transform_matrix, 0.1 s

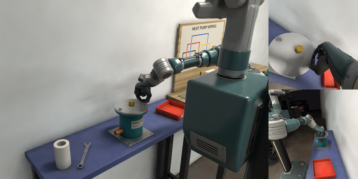R 506 -138 929, 3 -1 -100, 100 -9 3, 2, tips 17 34 105, 18 58 108, 6 44 69, -10 40 61, -21 40 55. Camera -199 606 1407, 66 -65 -38, -69 -72 2
matrix: 0.092 0.995 0.032 0.506 0.996 -0.092 -0.012 -0.138 -0.009 0.033 -0.999 0.929; gripper: 0.002; thumb: 0.017 0.034 0.105; index: 0.018 0.058 0.108; middle: 0.006 0.044 0.069; ring: -0.010 0.040 0.061; little: -0.021 0.040 0.055

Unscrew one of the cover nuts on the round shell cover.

matrix: -0.346 0.938 0.037 0.506 0.938 0.346 0.012 -0.138 -0.001 0.039 -0.999 0.929; gripper: 0.000; thumb: 0.018 0.036 0.105; index: 0.019 0.053 0.106; middle: 0.006 0.044 0.066; ring: -0.010 0.040 0.058; little: -0.021 0.040 0.053
